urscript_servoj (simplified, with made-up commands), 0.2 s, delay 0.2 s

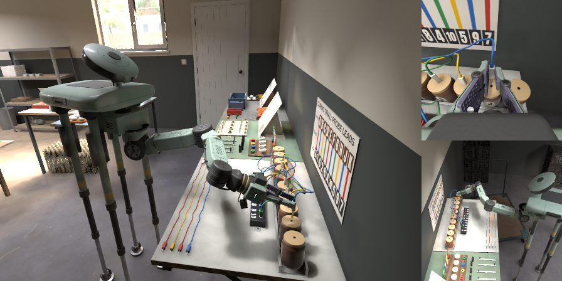R joints -22 104 94 78 -39 -81 -87, 998 -87 1006, 83 39 -41, 43 -90 0, 11. Torso joints 601. Base. Camera 1137 -781 1501, -49 79 -38, 86 51 -3
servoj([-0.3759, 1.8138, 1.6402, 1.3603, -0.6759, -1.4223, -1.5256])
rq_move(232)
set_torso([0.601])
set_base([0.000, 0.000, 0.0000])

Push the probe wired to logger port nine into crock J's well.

servoj([-0.3814, 1.8019, 1.6490, 1.3769, -0.6536, -1.4218, -1.5460])
rq_move(255)
set_base([0.000, 0.000, -0.0001])
